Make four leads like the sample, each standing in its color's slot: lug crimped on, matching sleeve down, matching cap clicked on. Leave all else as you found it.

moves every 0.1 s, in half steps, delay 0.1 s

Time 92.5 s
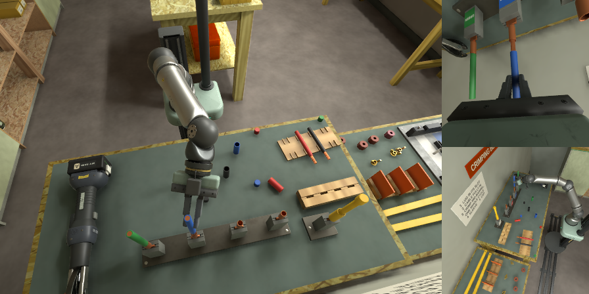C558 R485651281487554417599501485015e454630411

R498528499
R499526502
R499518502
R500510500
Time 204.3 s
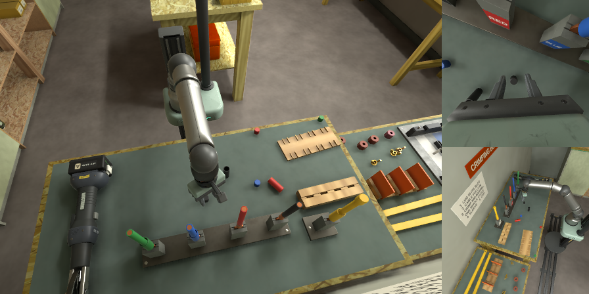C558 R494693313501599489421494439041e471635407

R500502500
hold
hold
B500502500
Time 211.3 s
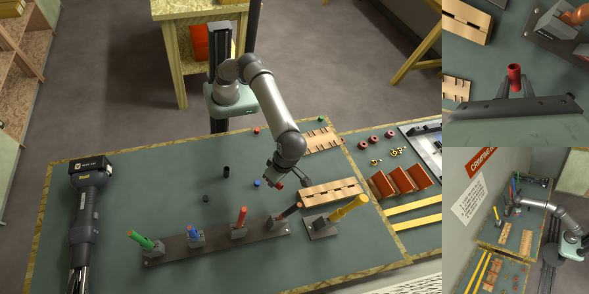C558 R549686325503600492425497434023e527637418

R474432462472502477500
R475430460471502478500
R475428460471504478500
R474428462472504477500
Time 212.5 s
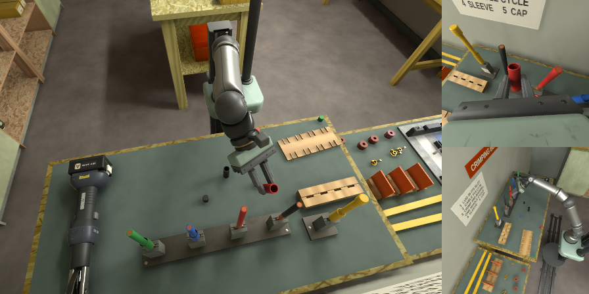C558 R532638299546558433419498442023e506628426

R470442464471502478500
R464450463471504478500
R458466461473504479500
R454478464474502480500
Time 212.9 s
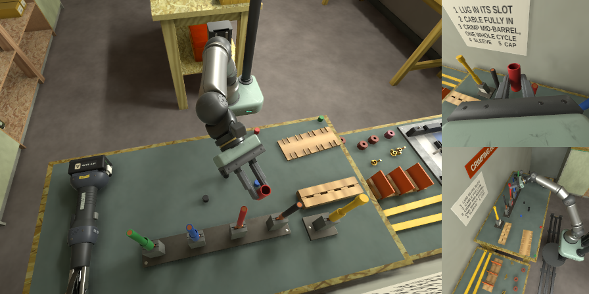C558 R525629292551538423417499444023e499630425

R454490471481502484500
R464498482488502488500
R483502490492502493500
hold
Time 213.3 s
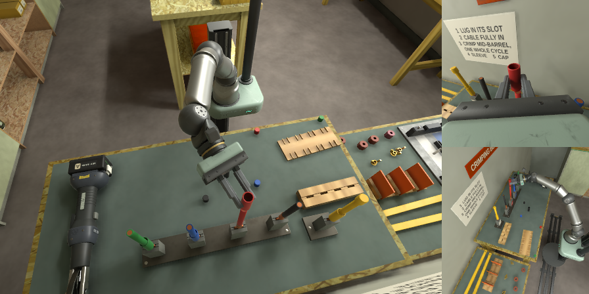C558 R517628287553524419416501446023e493632423

hold
hold
hold
R502506501
R503514502
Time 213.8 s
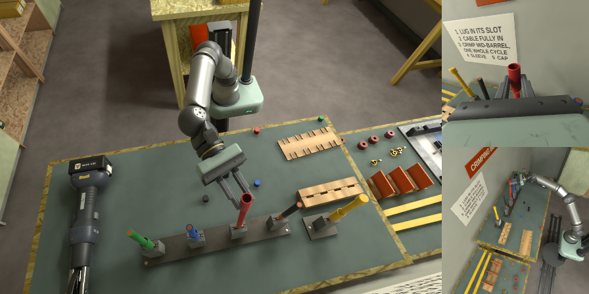C558 R518628288553524419416500446023e493632424

R502516501
R500514500
R500516500
R500518500
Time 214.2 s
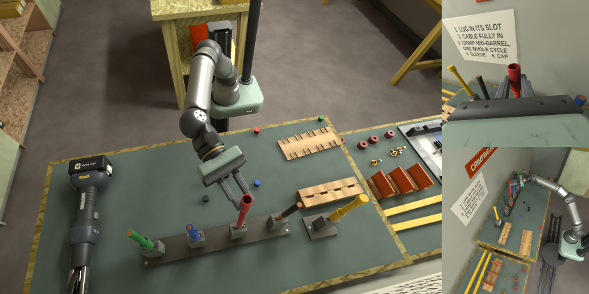C558 R518632288553524419416500446023e492631425

R500510500
hold
hold
R500520500500500500496
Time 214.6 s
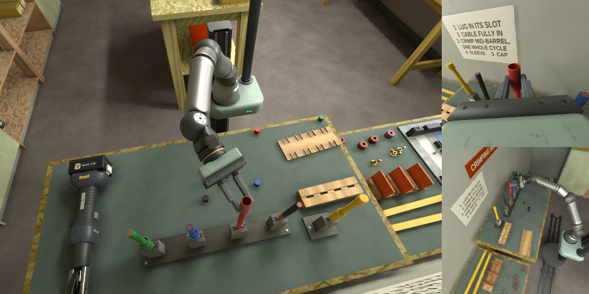C558 R518633288553524419416500446023e492631425

R500542500
R499562497
R498578499
R500590500
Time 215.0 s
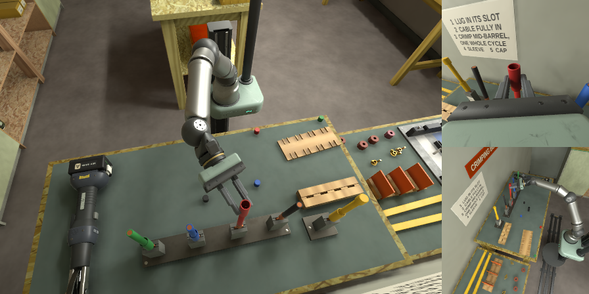C558 R518644287553524419416500446023e488632426

R500588500
R501578498e479514492
R500564500
R500554500500500500506
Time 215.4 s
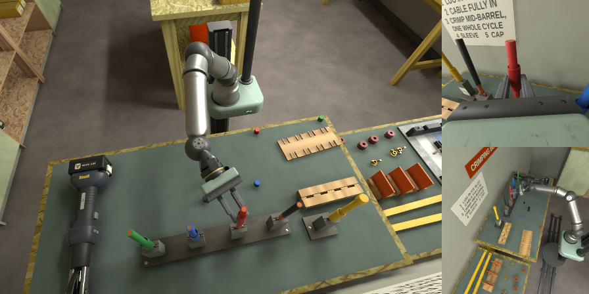C558 R518663287553524419416500446023e482635424

R498550499
R500548500
R498558499
R499556497
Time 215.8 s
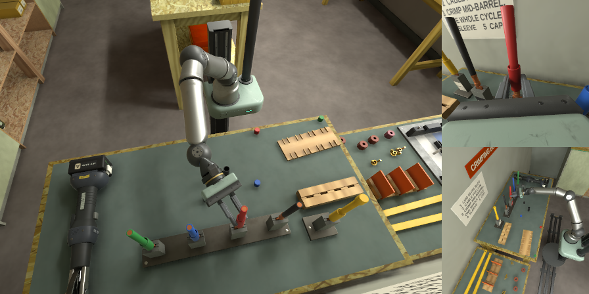C558 R518670288553522418416500446023e477639423

R499548497505500503500
R499538497
R498534499
R498528499
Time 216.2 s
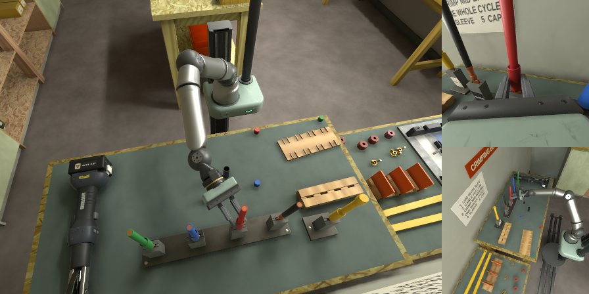C558 R518676288553522418416500445023e474641422

hold
R498514499
R498504499
R498502499
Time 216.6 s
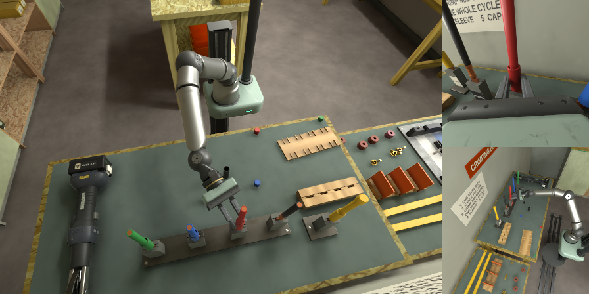C558 R518676287553523418416500445023e475640422

hold
hold
hold
hold
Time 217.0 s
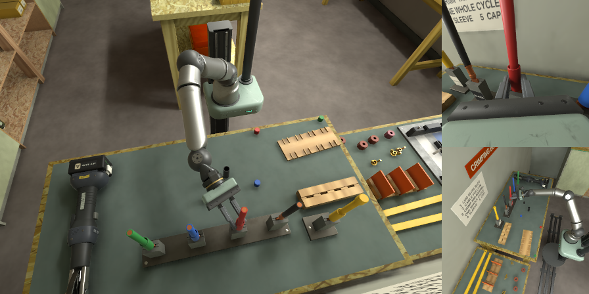C558 R518676287553524419416500445023e476640422

hold
R500502500502500501518
hold
hold
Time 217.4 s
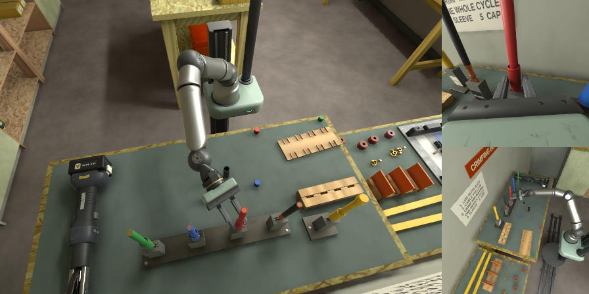C558 R518677287553524419416500445041e476640422

hold
R492496509
R483492525
R474488545
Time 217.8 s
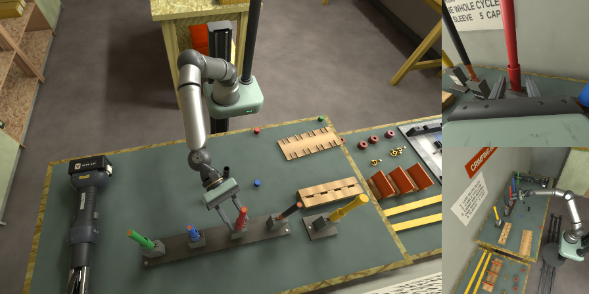C558 R517676289553525419416500446041e475638425

R468488558
R470498571502498501500
R480512581505494503500
R491526590508492507500
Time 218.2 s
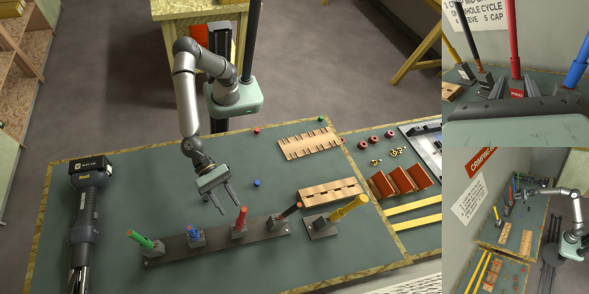C558 R510675305554526420417500444041e471631438

R498534591508492507500
R502536592509492505500
R503540590510492506500
R504540588509492508500
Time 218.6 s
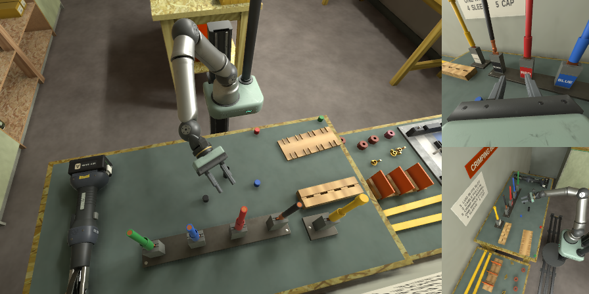C558 R510683326557534425420500440041e472623451

R503536583508492507500
R504530569507492504500
R503524550505494503500
R502514529
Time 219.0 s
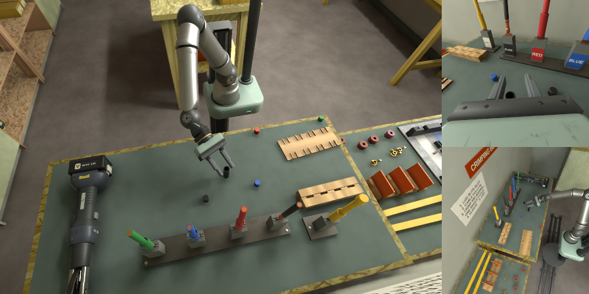C558 R510689340559539429423500436041e477618459

R500506512502498501500
R501502503
hold
hold
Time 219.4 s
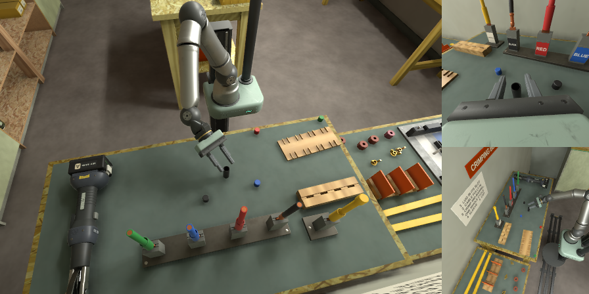C558 R510691343559540430424500436041e477618460

hold
R500514500
R500530500
R500534500
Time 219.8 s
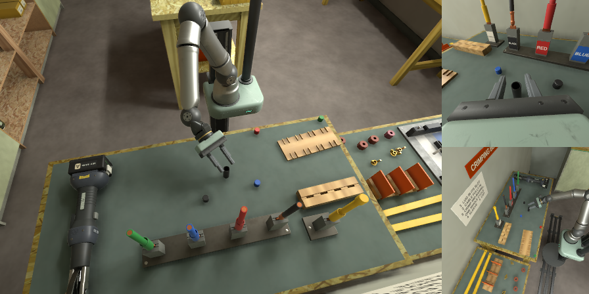C558 R510694343559540430424500435041e475619458

R500528500502500501497
R500520500
R500512500500500500496
R500506500
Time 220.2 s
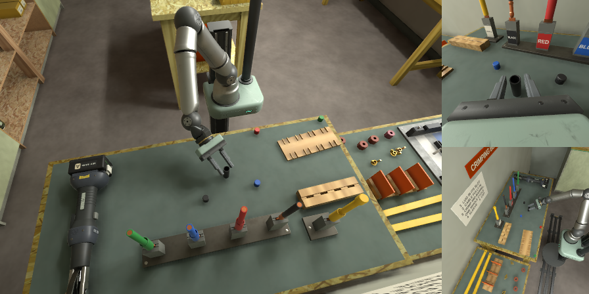C558 R510699343559541430424500435037e473621456

R500502500500500500497
hold
R500500500500500500497
hold
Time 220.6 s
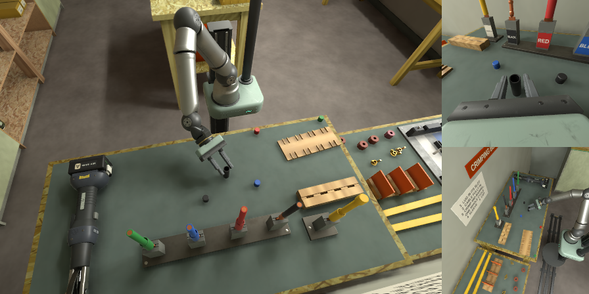C558 R510699343559541430424500435031e472621456

R500502500500500500497
hold
R500500500500500500497
hold
